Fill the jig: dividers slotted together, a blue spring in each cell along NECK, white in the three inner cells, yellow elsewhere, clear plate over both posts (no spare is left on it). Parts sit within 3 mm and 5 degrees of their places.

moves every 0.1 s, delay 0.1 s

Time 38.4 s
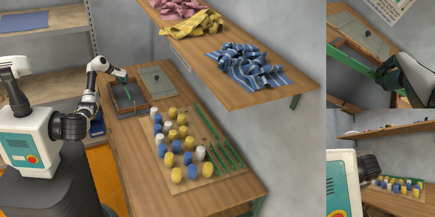C541 R435748596510600503593490535000t514540624i524552626m505553624r491541557l480538554e400732512

R498520499
R499515499
R499507499
R499502499
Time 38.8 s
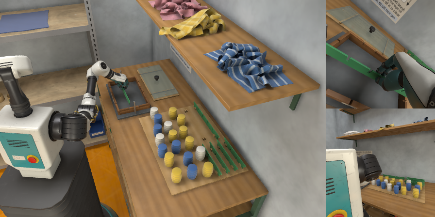C541 R435756597509600503593491535000t514540624i524552626m505553624r491541557l480538554e400735510

hold
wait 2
R499499498500501499500
R499501497501503499500
R498503497501503500500
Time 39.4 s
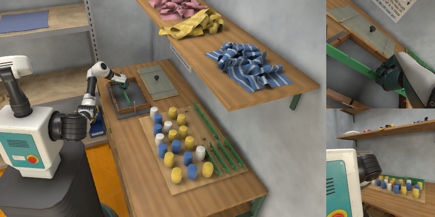C541 R435757596509600504593490535000t514540624i524552626m505553624r491541557l480538554e400736510

R498503498500502500500
R498504499
R499504499
R499504499
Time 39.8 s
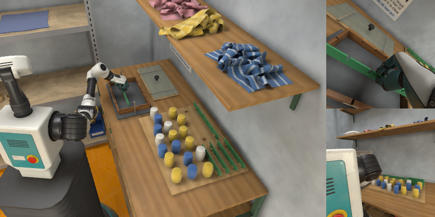C541 R435759596509599504594490532000t514540624i524552626m505553624r491541557l480538554e399736509

R499504499
R499505499
R499505499
R499504499
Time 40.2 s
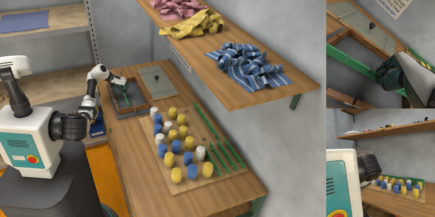C541 R435761596509599504594490532000t514540624i524552626m505553624r491541557l480538554e399737509

R499504499
R499504499
R499504499
R499504499
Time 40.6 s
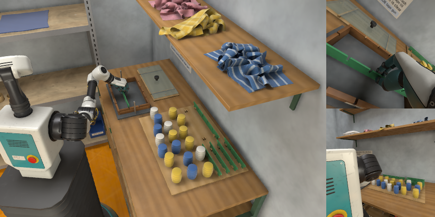C541 R435764596509599503594490532000t514540624i524552626m505553624r491541557l480538554e400738508

R499504499
R499504499
R499504499
R499505499
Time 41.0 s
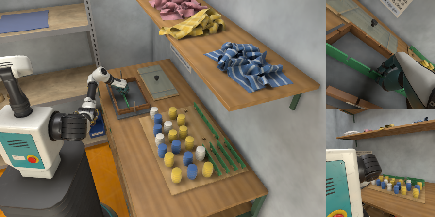C541 R435766596509599504594490532000t514540624i524552626m505553624r491541557l480538554e400739508

R499504499
R499503499
hold
hold
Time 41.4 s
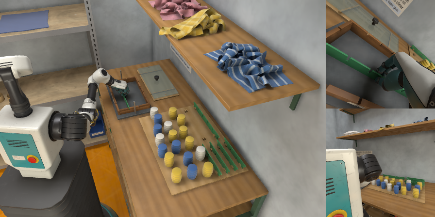C541 R435768596509599504594490532000t514540624i524552626m505553624r491541557l480538554e400739508

hold
Rt503522491i497488495m500491495l499500500
Rt500502500i500499500m500499500l500500501
Rt500498500i500502500m500502500l501500500
R499499499t500496500i500505500m500504500l501500500
Rt500492499i500511499m500509500r500499502l500500501
Rt501482499i499519499m500519500l500500502
